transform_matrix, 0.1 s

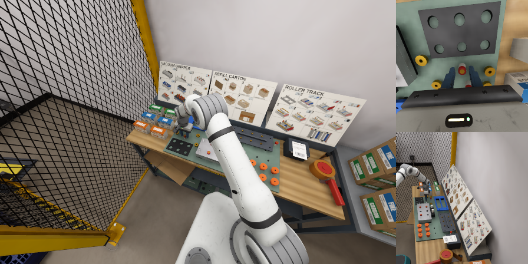R 445 520 828, -1 0 -100, -10 99 0, 33. Base. Camera -9 185 1573, 55 28 -79, 46 -89 0
matrix: -0.995 -0.103 -0.006 0.445 -0.103 0.995 -0.002 0.520 0.007 -0.002 -1.000 0.828; gripper: 0.033
base: 0.000 0.000 0.000

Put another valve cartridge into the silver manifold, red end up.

matrix: -0.995 -0.103 -0.005 0.445 -0.103 0.995 0.000 0.521 0.005 0.001 -1.000 0.826
